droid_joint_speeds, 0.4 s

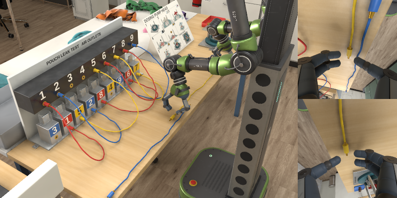R joints 13 -28 105 -21 -106 -5, 219 -330 36, 13 -31 -94, 99 -1 14, 28, tips 0 -23 129, 12 22 130, -12 22 130. L joints -2 -28 105 -14 -110 8, 223 286 36, 13 31 -94, -99 1 -14, 28, tips 0 23 130, 12 -22 131, -12 -22 131. Torso joints 827. Base. Camera -337 1345 971, 45 -68 -58, -85 -53 -2

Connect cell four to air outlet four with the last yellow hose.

[-0.02, 0.05, -0.21, 0.01, 0.14, 0.05, 0.78, 0.000, 0.000, 0.000, 0.000, 0.000, 0.000, 0.000, 0.000, 0.000, 0.03, 0.06, -0.20, 0.01, 0.14, 0.00, 0.78, 0.000, 0.000, 0.000, 0.000, 0.000, 0.000, 0.000, 0.000, 0.000, 0.000, 0.000, 0.000, 0.000]
